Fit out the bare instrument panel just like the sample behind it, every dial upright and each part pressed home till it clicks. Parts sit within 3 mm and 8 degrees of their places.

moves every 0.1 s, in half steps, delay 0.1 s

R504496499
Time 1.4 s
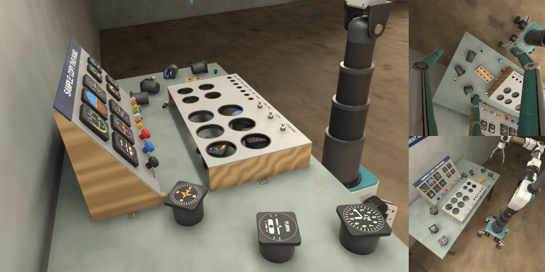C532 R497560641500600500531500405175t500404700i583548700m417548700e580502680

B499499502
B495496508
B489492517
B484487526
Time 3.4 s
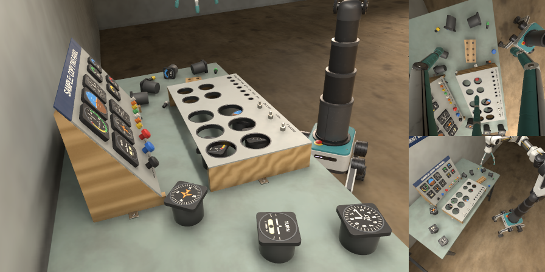C532 R488560595500600500591500460175t500404700i583548700m417548700e516502681

B458464573
B460467567
B463470562
B467472555
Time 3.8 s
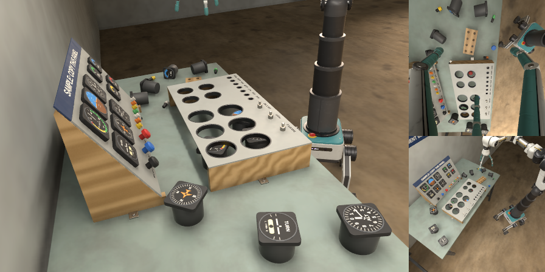C532 R492560583500600500598500479175t500404700i583548700m417548700e501502673

B471476548
B475480541
B480484533
B485488525
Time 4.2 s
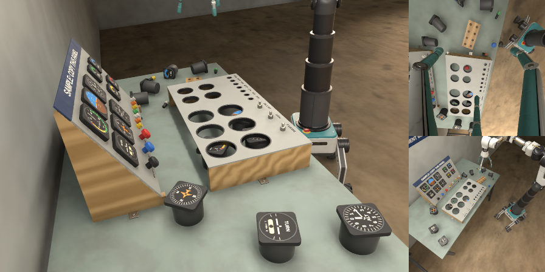C532 R496560577500600500600500492175t500404700i583548700m417548700e493502667

B490492516
B495497508
hold
hold
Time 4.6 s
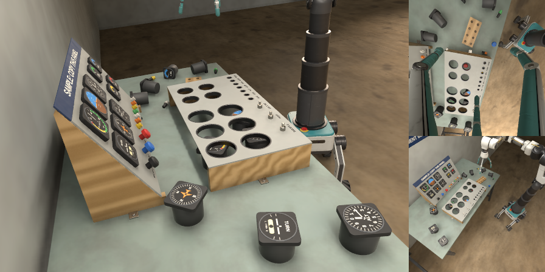C532 R497560575500600500600500495175t500404700i583548700m417548700e492502665

hold
hold
hold
hold
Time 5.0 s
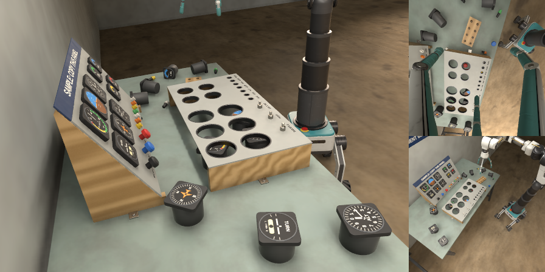C532 R497560575500600500600500495175t500404700i583548700m417548700e492502666

hold
hold
hold
R524520491495516506500
R546544478489534512500
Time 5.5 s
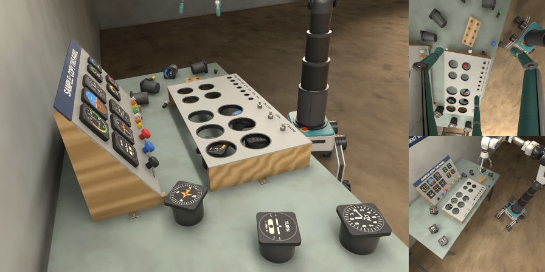C532 R497560575500600500600500494175t500404700i583548700m417548700e492502666

R571574466482554516500
R588590458477566519500
R597598453473572521500
R599600452472572519500
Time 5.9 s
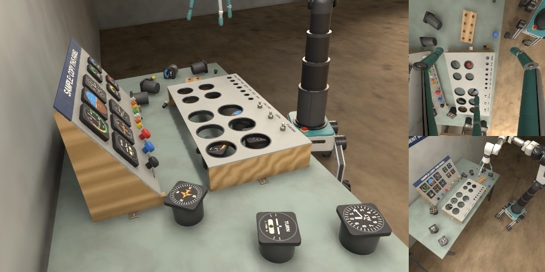C532 R507572569489599492593507465175t500404700i583548700m417548700e492505662

R589592455473566514500
R580580462474558512500
R571572466474552510500
R570570467472550510500
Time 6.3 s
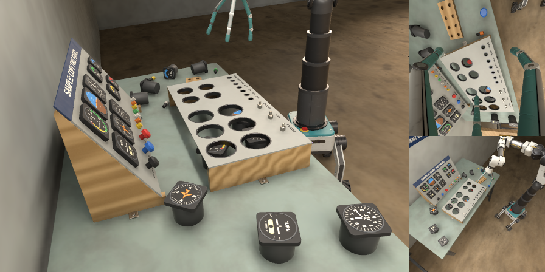C532 R520587561476596485574508433175t500404700i583548700m417548700e494515651

R577580463467554510500
R583588457464558511500e538590422
R582586459463556509500
R575578463465550508500
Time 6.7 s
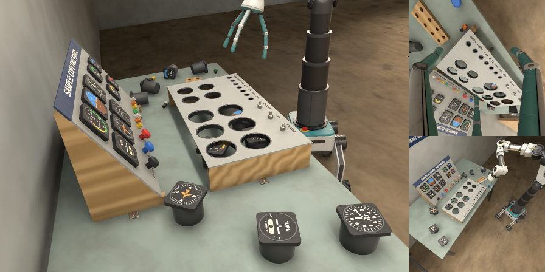C532 R531600554465591477550498414175t500404700i583548700m417548700e500529638

R568572468464546506500
R568574468464546504500
R576584461457550504500
R586594454451554504500
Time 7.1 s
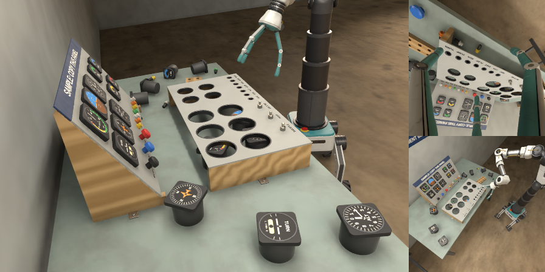C532 R541612547455584471526481405175t500404700i583548700m417548700e509544629

R594602451445556504500e609618445
R594602451442556502500
R586590458446548501500
R570574467456540500500
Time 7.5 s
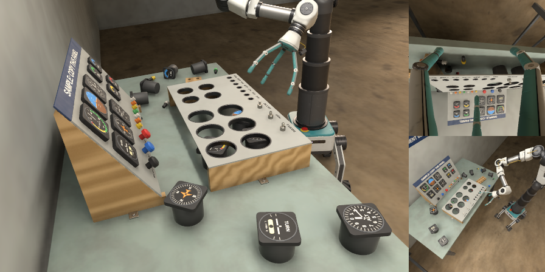C532 R555628539443574464497454411175t500404700i583548700m417548700e529563620

R548548478471526500500
R526526488484514501500
R512510497492506500500
hold
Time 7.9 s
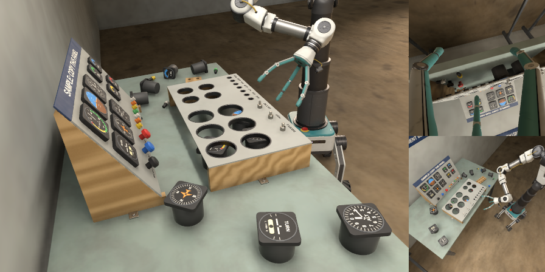C532 R562636535437567461484440422175t500404700i583548700m417548700e538570618

R502500501
hold
hold
R502498501
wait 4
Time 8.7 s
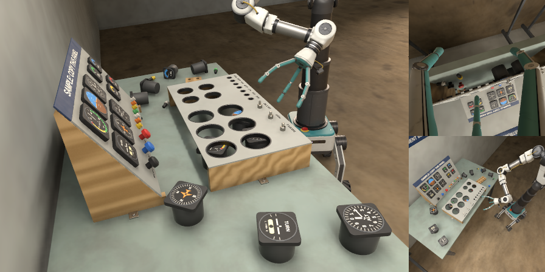C532 R562636534437567461484439422175t500404700i583548700m417548700e538570618

R505494503
hold
hold
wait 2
R500482508495484506500t500501501i498499501m502499501
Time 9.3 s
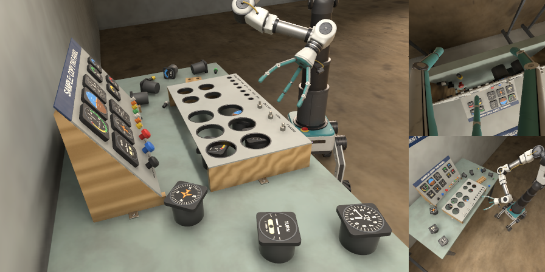C532 R562636535437567461484439422175t500404700i583548700m417548700e538570618

R496464514491468511500t500508502i490494503m510494503
R490448522486450517500t500502500i499499500m501499500e418456539
R485438525483442522500t500505499i497498499m503498499e404442549
R484442530482438524500t500505499i498499499m502499499e402436556
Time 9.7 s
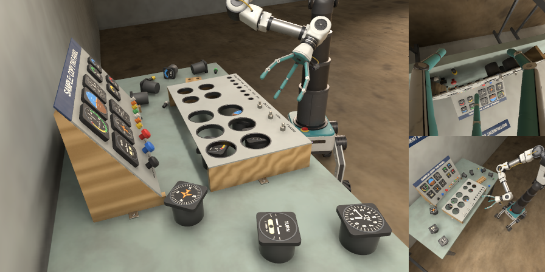C532 R561629536443559443506434425169t500409700i579545701m421545701e528565623

R482450532482440524500t500506501i491495502m509495502e410436562
R482466532483448522500t500500499i500500499m500501499e423444558
R482480532485456519500t500504499i498499498m502499498
R481492535485460521500t500508499i495497498m505497498
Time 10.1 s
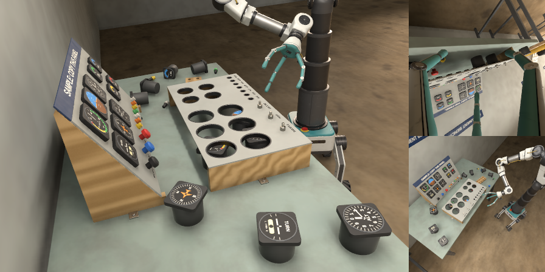C532 R559622539457547423535430438158t500414699i574542700m426543700e515556632

R478498540484460523500t500507502i492495502m508495502
R476502540482462524500t500501500i499500500m501499500
R478504538481464522500t500503500i497498500m503498500
R477510534481466522500t500502499i499499499m501499499
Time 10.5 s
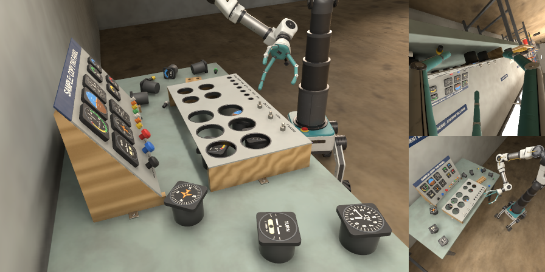C532 R556621544469534411556431454144t500421700i568539700m432539700e508551640

R476518532481468522500t500504499i497498499m503498499
R478524523485472519500t500504500i497498500m503498500
R482526509487478514500t500505500i496498500m504498500
R487522500493486510500t500509501i489494501m511494501
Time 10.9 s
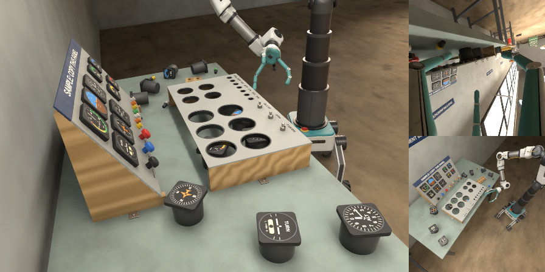C532 R553624547481523404569434471133t500427700i563536700m437536700e506548644

R493516496t500501500i499500500m501500500
Rm498501500
R500502500498498501500
hold
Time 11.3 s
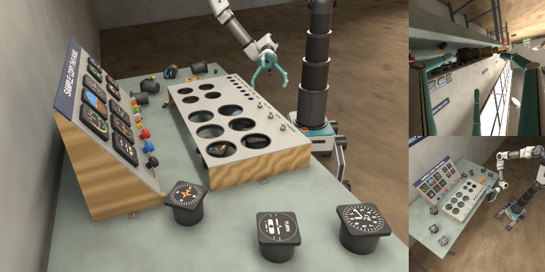C532 R552626546484520403572435474130t500428700i562536700m439535700e506549644

hold
hold
R479500492
R456502479e489478499
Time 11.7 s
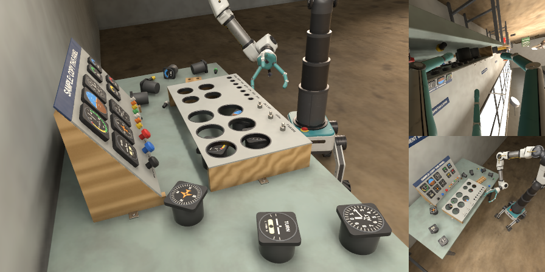C532 R551626546484520403572435475130t500428700i562536700m439535700e506549644

R435502471e485470498
R430502466
R428500467
R432500466502502499500t500502500i498499500m501499500
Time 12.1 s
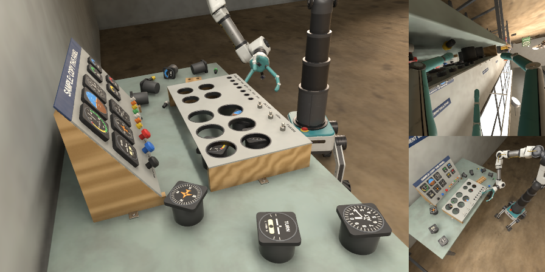C532 R540627541484520403572435475130t500428700i562536700m438535700e504545644

R448504457511510495500t500504500i495497500m505497500
R469512451520516490500t500512501i485491501m515491501
R489524455521514487500t500501500i499500500m501500500
R502532470519506488500t500503500i497498500m502499500
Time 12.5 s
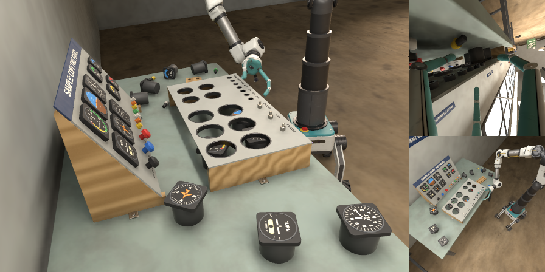C532 R533630533480528406567434466110t500437700i552530700m448530701e503543642

R512528490514496492500t500499500i501501500m498501500
R517514501511488495500t500499500i502501500m498501500
R524504505506486498500t500497499i505503499m496503499
R529500506504490499500t500497499
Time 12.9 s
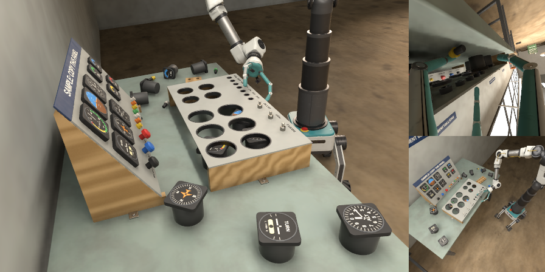C532 R535634532484535408566434464118t500434700i556533700m444532700e503543642

R531498506502492499500
R531498506502490499500i500499500m500499500
R527496507502484499500t500501500i499499500m500499500e496488499
R524496510501478498500t500502500i498499500m501499500e490478503
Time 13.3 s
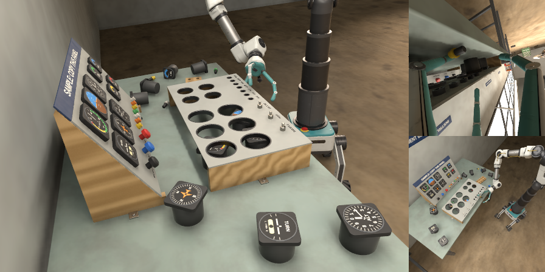C532 R540634533490536407568435467121t500433699i558533699m442533699e503542642

R520496511501476498500i499500500
R515498510501478498500
R513498509502480499500
R511498509502484499500i499500500m501500500
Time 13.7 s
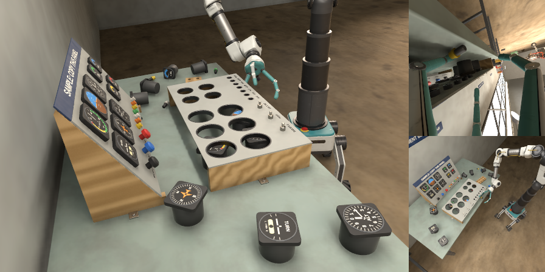C532 R543634534502537407571434475119t500434699i557533699m443533699e502539643

R510498507502486499500
R510498507502488499500t500501501
R508498506502488499500
R508498506502490499500i500499500
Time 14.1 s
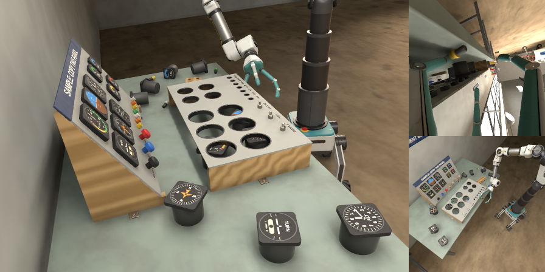C532 R545635535509538408573434480118t500435700i556533699m443533699e501537643

R507496504500490500500
R507496504500490500500
R507496504500492500500
R506496505501492498500
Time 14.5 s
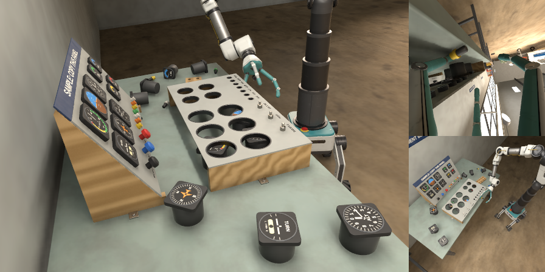C532 R546634536514538409574434484117t500435700i557532699m443533699e500536644

R499484504499496498500
R491470505493500496500t500497499i502502500m498501500
R488460510483504491500
R493458519475502485500
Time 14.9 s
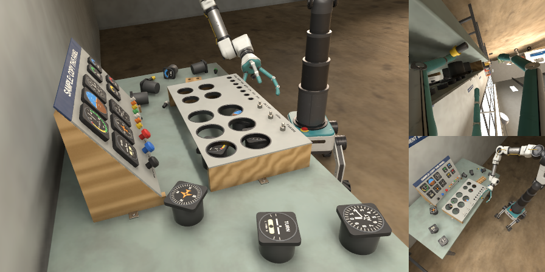C532 R545631536515535408572432486121t500433699i558534699m442534699e499534645

R511462530475502486500t500499500
R530466537481504491500
R547472540
R552478541
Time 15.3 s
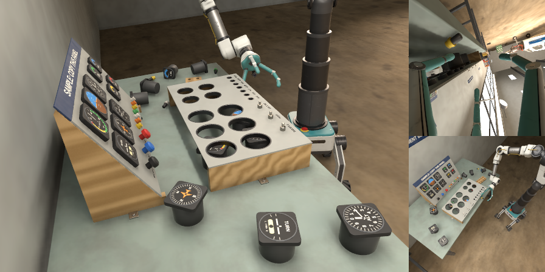C532 R548625541516524404567426493123t500432699i558534699m442534699e499535647

R543484531
R529490521498500501500
hold
hold
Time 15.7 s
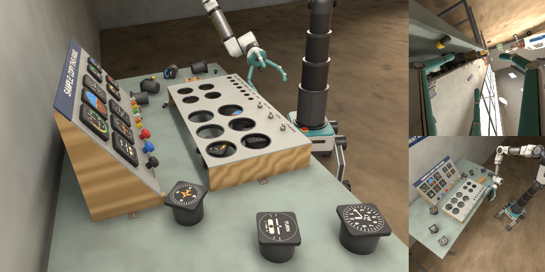C532 R553623545515523404567426493123t500432699i558534699m442534699e499536649

R505498503
hold
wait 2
R505500503505504517500t500502500i498499500m501499500
R509502503513510536500t500509501i490494501m510494501e501500496
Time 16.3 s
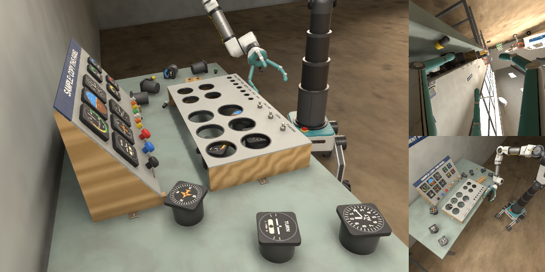C532 R553623545515523404568427493123t500432699i558534699m442534699e499536649

R514504504518514555500t500503500i498498500m502499500e503504491
R518506505523516564500t500505500i496497500m504498500
R519510507527516571500t500509500i494496500m506497500
R519510507530514573500t500512500i489494500m510494500
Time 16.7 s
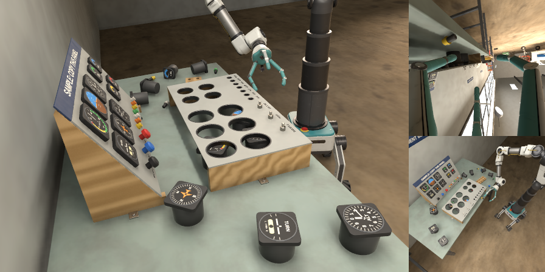C532 R554625545500534406585450482108t500439699i552530699m447530700e501538646

R517512508530512568500t500512500i489494500m510494500
R514512506531512562500t500505500i494497500e528534454
R514510504530510554500t500514499i483490498m517490498e530530452
R513508502529508550500t500504500i497498500m503498500e531528449
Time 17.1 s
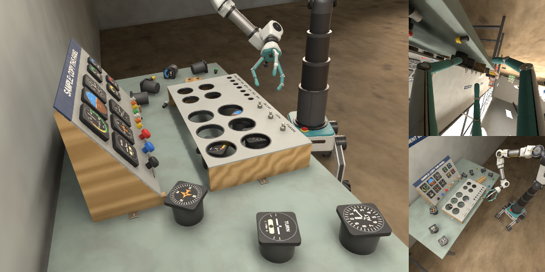C532 R555628547478545413595488470081t500453700i540523699m459523700e505544639

R513508502534506551500t500505500i497498500m503498500e534528446
R515510502539506553500t500505501i497498501m504498501
R518510503545506554500t500511500i496498500m506497500
R515510502544506550500t500506500i495497500m505497500
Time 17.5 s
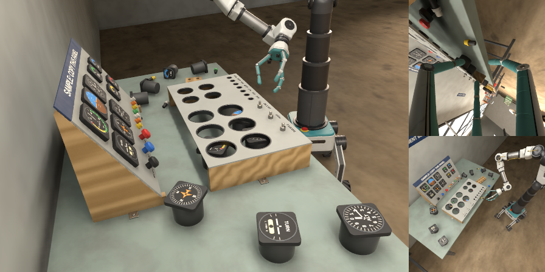C532 R556631547462552424592521468060t500463700i532518699m468518700e512550630

R515508502542504544500t500506500i496498500m505497500
R511508501541504540500t500508500i494497500m506496500
R513508500545504539500t500510500i491495500m510494500
R513512500552504541500i490494500m510494500e559512433
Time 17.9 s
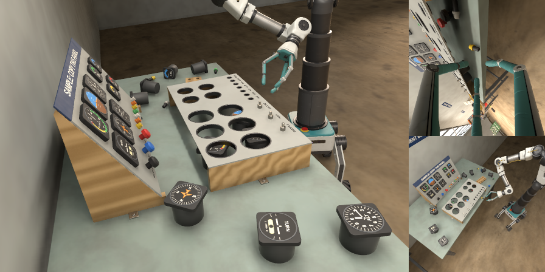C532 R556633548446557438583550474043t500474700i526515699m475514700e520554620

R514512498559502543500t500505500i490494500m510494500
R514512498562502542500t500507500i490494500m505497500
R514512498561502536500i496498500m505498500
R510512499555502530500t500505500i496498500m505498500
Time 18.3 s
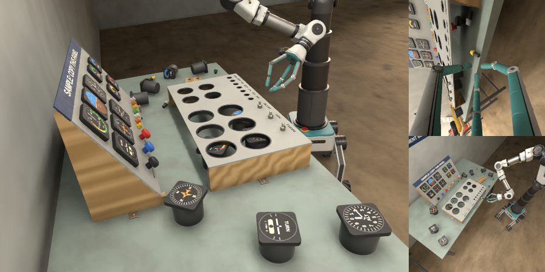C532 R557635549432559457567574494018t500483700i512507699m486508700e531556609

R501514498545502524500t500505500i496498500m505497500
R493516498537502518500t500505500m504497500
R491514497525502514500t500505500i496497500m504497500
Rt500505500i496498500m505497500
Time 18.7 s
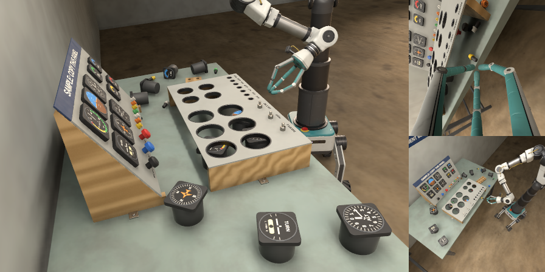C532 R557638550423558473557581513007t500490700i508505699m492504700e539557604

R498504501507500504500t500505500i496498500m505497500
R501500502t500505500i496498500
Rt500508497i490494496m510494495
Rt500506498i493496497m508495497
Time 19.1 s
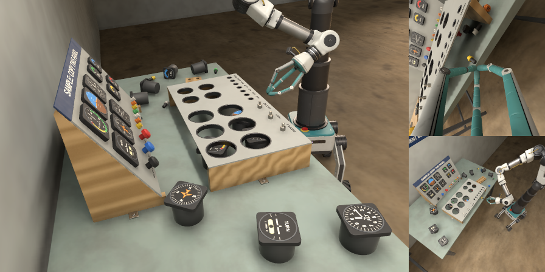C532 R556639550421557476555582517000t500495700i505503700m495503700e540557603

Ri493496497
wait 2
R502498501514490504500
R502498501529478508500
R502498501543468512500
R502498501551464516500
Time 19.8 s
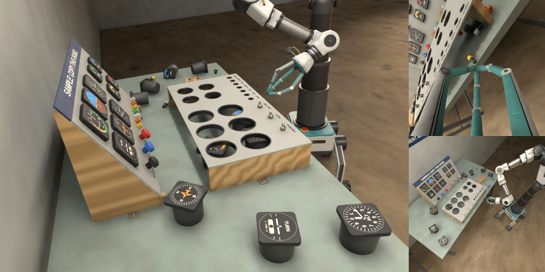C532 R556639549422557476551581528000t500494700i505503700m495503700e540555602

R502496501555462517500
R502496501555460517500t500505498m507496497e505468474
R501496502555460517500
R501498502555460517500
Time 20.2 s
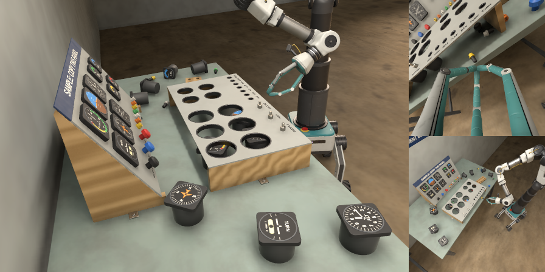C532 R556639549421557476534572560000t500494700i505503700m495503700e541551598

R501498502557460517500
R502498501557460517500
R502496501556460515500i494496497
R502496501555460515500
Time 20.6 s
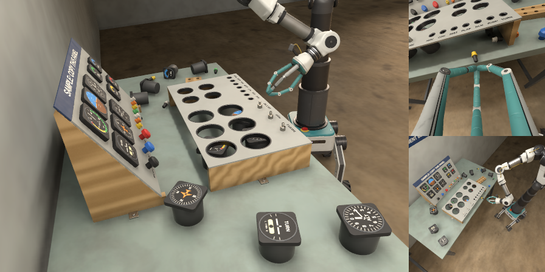C532 R556639549421557476511551585000t500494700i505503700m495503700e542547594

R501496502555460517500
R501496502555460517500m507497497
R501498504557460517500
R502498501557460517500
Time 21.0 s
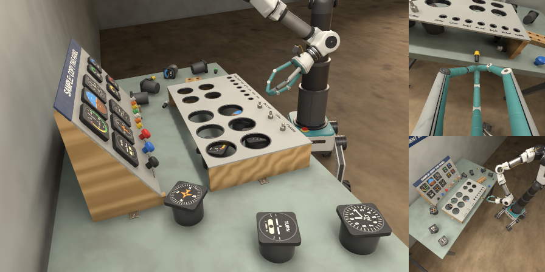C532 R556639549421557476486522597000t500494700i505503700m496503700e544543591

R503498503557460517500
R502496501555460517500
R502498501555460515500e515470479
R501498502555460515500t500504498
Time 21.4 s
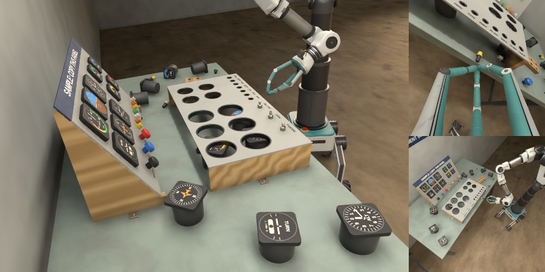C532 R556639549421557476464489593000t500495700i505503700m496503700e546539588

R496502499550464514500
R485508498541470513500
R471520492527480507500e486508510
R457528488e473522522
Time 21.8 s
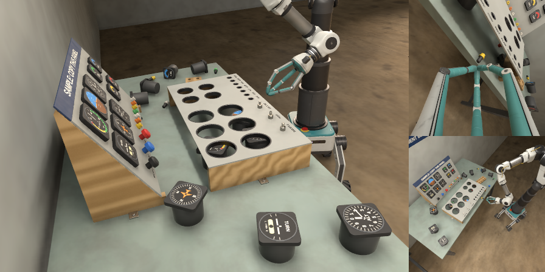C532 R554640549421557476449462577000t500494699i505503700m496503700e548536586

R455524488m506497497e467526529
R460514491500500500500e470520526
R473502493e475514520
R478498496e480512516
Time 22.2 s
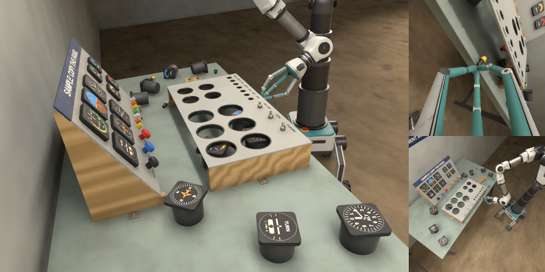C532 R547644547422557476448459575000t500494699i505503699m495503700e543539590

R482498497e483508513
R484498496
R487498498
R489498497
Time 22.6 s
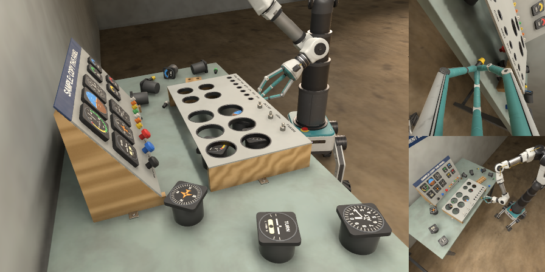C532 R544644546422557476448459575000t500494699i505503699m495503700e541540591

R491498498
R493498498
R494498500
R494498500
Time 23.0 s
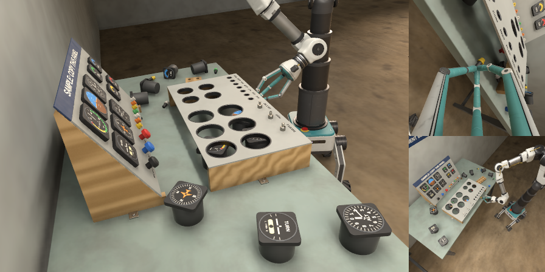C532 R543644545422557476448459575000t500494699i505503699m495503700e540540592

R494498500i494496498
R494498500
R494498500
R498496501
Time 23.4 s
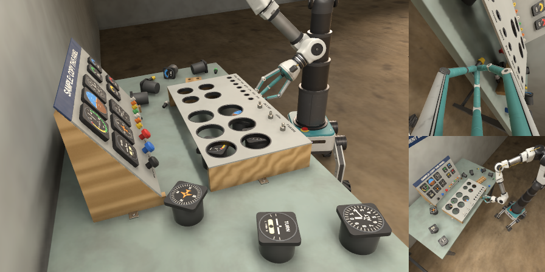C532 R542644545422557476448459575000t500494699i505503699m495503700e539539592

R519488507
R544478514
R564470519
R566470518
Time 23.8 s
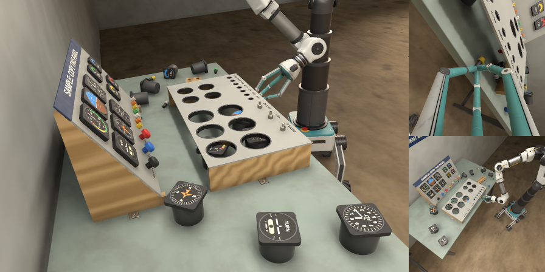C532 R545643546422557476447459575000t500494699i505503700m495503700e540539591

R550478514
R530486510
R514492506
hold
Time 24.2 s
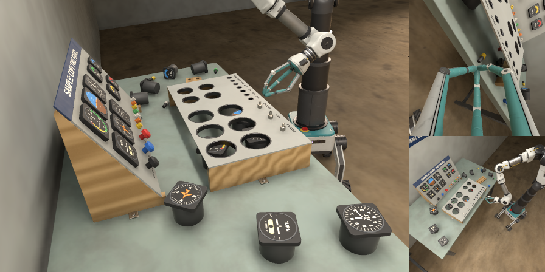C532 R552639548422557476448459575000t500494699i505503700m495503700e543539590

R505496503
hold
hold
hold
R502496501487510498500
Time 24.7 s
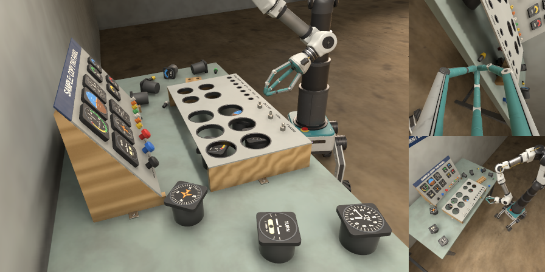C532 R553639549422557476448459575000t500494699i505503700m495503700e543539590

R502496501471520492500
R502496501455532488500
R501496502445540485500
R502496501441544482500
